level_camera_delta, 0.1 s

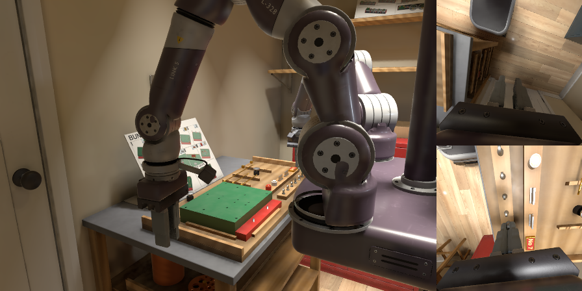R 324 398 1251, 1 100 1, -89 0 45, 5. L -107 315 554, 0 100 0, -44 0 -90, 20. Base. Camera 494, -1 24 97, 100 3 0

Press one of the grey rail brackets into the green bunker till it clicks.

R466497453499491501495 L500500500 B500500500
